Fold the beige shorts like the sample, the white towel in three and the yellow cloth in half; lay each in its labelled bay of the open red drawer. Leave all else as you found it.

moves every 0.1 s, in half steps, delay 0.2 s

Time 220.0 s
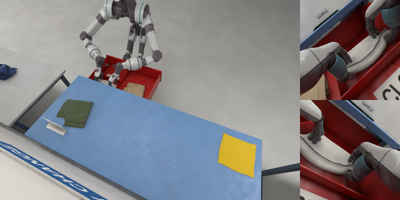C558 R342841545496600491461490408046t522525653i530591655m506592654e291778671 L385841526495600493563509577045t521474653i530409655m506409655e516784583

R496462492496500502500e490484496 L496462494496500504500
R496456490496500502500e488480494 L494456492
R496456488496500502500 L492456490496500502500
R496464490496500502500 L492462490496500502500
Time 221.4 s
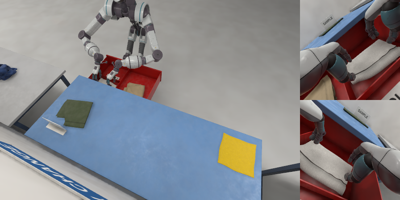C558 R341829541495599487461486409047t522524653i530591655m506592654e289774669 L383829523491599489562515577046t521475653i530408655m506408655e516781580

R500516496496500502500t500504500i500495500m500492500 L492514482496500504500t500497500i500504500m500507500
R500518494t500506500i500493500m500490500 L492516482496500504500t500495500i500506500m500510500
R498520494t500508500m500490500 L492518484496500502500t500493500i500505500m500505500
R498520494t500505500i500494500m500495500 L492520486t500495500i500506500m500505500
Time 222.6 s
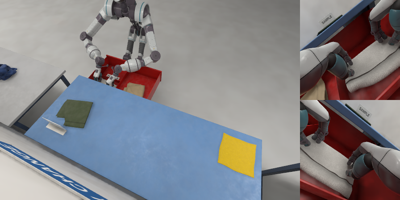C558 R341840539494599484461483409015t521540653i530575655m506575654e292778669 L379840516489598486562518576016t522461653i530424655m506424654e511784582

Ri500501500 Lt500495499i500503500m500501500
Li500504499
R500502500 Lt500503501i500497501m500499501
R500506500 L500506500
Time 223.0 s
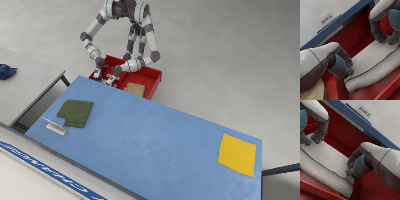C558 R340841539494599484461483409014t521541653i530575655m506576654e292779669 L379841516489598486562518576007t522455652i530429654m506426654e511785582

R500500500 L500500500
hold
hold
hold
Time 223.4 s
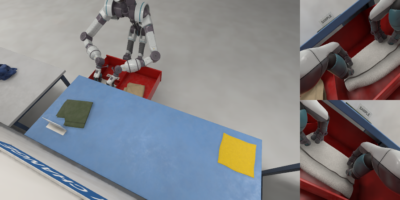C558 R340841539494599484461483409014t521541653i530575655m506576654e292779670 L379841516489598486562518576013t522458653i530425655m506425655e511785582

R500500500
R500502500 L500502500
R500506500 L500506500
R500510500 L500510500
R500508500 L500510500
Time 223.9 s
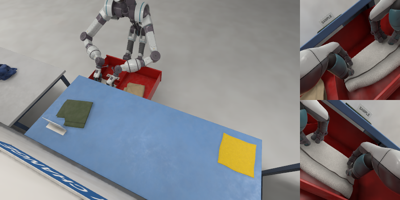C558 R340842539494599484461483409014t521541653i530575655m506576654e292779670 L379842516489598486562518576013t522459653i530425655m506425655e511785582

R500506500 L500506500
R500506500 L500506500t500501500
R500506500
R498504496 L498504498
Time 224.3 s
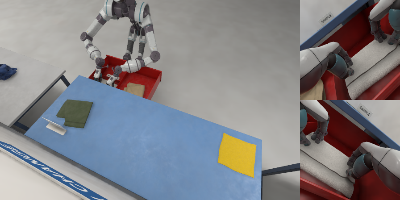C558 R340843539494599484461483409014t521541653i530575655m506576654e293780670 L379843516489598486562518576013t522459653i530425655m506425655e510786583

R496504492 L496504494t499501501
R494504488 L494504492
R492504486 L494504492
R492504486 L494504490t500501500
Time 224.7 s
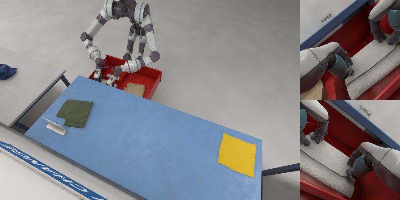C558 R340843538494599484461483409014t521541653i530575655m506576654e293780669 L378843515489598486562518576014t521459653i530425655m506425655e509786582

R492504484 L494506490
R492504484 L494506490
R490506484 L496504490
R490504484 L496504488
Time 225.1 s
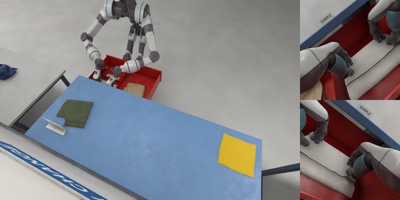C558 R339843535494599484461483409014t521541653i530575655m506576654e294780668 L377843514489598486562518576014t521459653i530425655m506425655e508786582

R490504486 L494506490
R492504488 L494506492
R494504490
R496504494t500499501 Lt501501500
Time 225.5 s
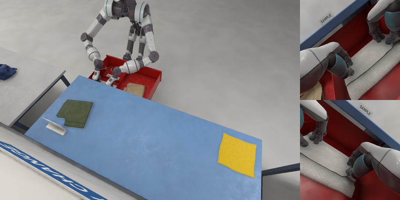C558 R337844532494599485461483409014t521541653i530575655m506576654e295780666 L376843512489598486562518576014t521459653i530425655m506425655e506785581

L500506498
hold
hold
R498500500 L500500500
R500492500498500500500t500499500 L500494500
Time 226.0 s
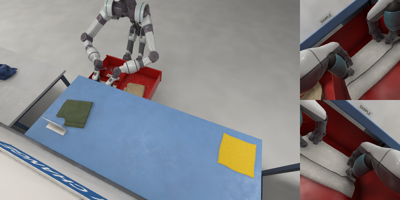C558 R336843532494599484461483409014t521541654i530575655m506576654e295779665 L376843511489598486562518576014t522459653i530425655m506425655e506785581

R500484500498500502500 L500486502
R500476500498500502500t500498500i500501500m500501500 L500480504t500502501i500499500m500498500
R502476504500500500500t500498500 L502478506
R504480510504500498500 L506480510504498498500t500501500i500498500m500498500
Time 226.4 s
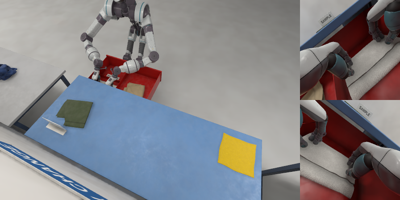C558 R336841532493598483462482409015t521540654i530575655m506576654e294779666 L376840512489598486562518576015t522460653i530425655m506425655e507785581

R508486516508498496500t500498500i500503500m500502500 L508486516508498494500t500501500i500497500m500498500
R508490518510498496500t500500499i500501500m500501500 L508490520510498492500t500500499i500499500m500499500
R510494520514498496500t500497499i500504500m500503500e490484494 L510494522512496492500t500503500i500497500m500497500
R512494520514498494500t500499500i500501500m500501500e492482492 L512496522512496490500t500501500i500499500m500499500
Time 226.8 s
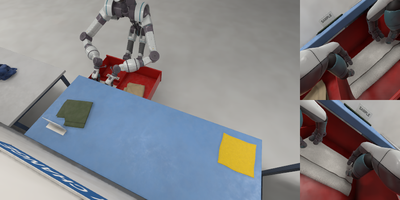C558 R338837535495599488462487409019t521538654i530578655m506577654e292777666 L378837515492599490562513578019t522462654i530422655m506422655e507783580

R510498518516498494500t500496500i500503500m500503500 L512500522512498490500t500503500i500497500m500497500
R508504518516500494500t500498500 L510502522514498490500t500501500i500499500m500499500
R508508518516500492500t500497500i500503500m500503500 L510506522514498488500t500503500i500497500m500497500
R508506518516498492500 L508506520514498490500
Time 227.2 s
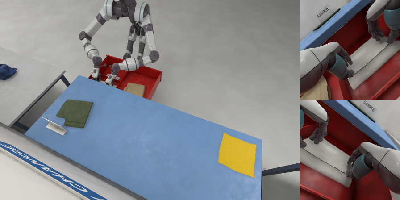C558 R340837539498600497463497407023t521536653i530580655m506580654e291775665 L380837519498600497560504580023t521464653i530420655m506420655e507782579

R506512512512498496500 L506514516510500492500e492494492
R504518506508500498500 L504520508506500494500e494496494
R502520502 L502520502504500496500
R500516500502500498500 L500516500
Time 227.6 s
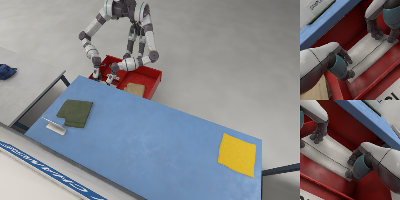C558 R341839542502600506463507407028t521534653i530582655m506582654e291774664 L382839523504600505560493580028t521466653i530418655m506418655e506781578

hold
hold
hold
hold
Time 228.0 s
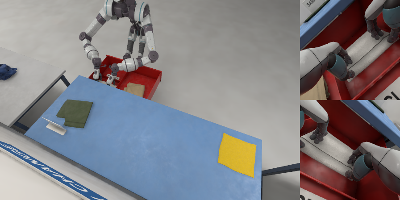C558 R342842543503600508463509407028t521534653i530582655m506582654e292775664 L382842524505600507559491580028t521466653i530418655m506418655e505781578

R500502500 L500502500
R500506500 L500506500
R500510500 L500510500
R500510500
R500508500
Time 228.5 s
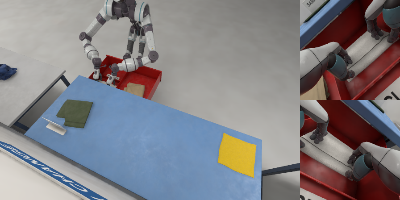C558 R342843543503600508463509407028t521534653i530582655m506582654e292776664 L382843524505600507559491580028t521466653i530418655m506418655e505782578

hold
Rm500501500 L500504500
hold
R500506500 L500504500
Rm500501501
